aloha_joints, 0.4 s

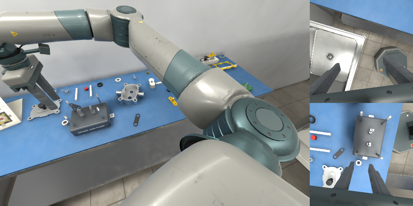R joints 98 13 -87 85 -82 96 9, 619 8 161, -2 -1 -100, -90 43 1, 42. L joints -9 120 23 109 121 -91 28, 451 477 306, 0 0 -100, 0 -100 0, 128. Torso joints 692. Base. Head -44 49. Camera 111 -51 534, 46 -46 -76, -70 -72 0
[-0.162, 2.088, 0.405, 1.901, 2.120, -1.591, 0.486, 1.00, 1.706, 0.225, -1.518, 1.492, -1.434, 1.674, 0.149, 0.33, 0.692, 0.000, 0.000, 0.000, -0.773, 0.863]

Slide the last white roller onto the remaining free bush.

[-0.161, 2.088, 0.405, 1.901, 2.121, -1.591, 0.487, 1.00, 1.593, 0.157, -1.583, 1.407, -1.548, 1.567, 0.121, 0.33, 0.693, 0.000, 0.000, 0.000, -0.770, 0.863]
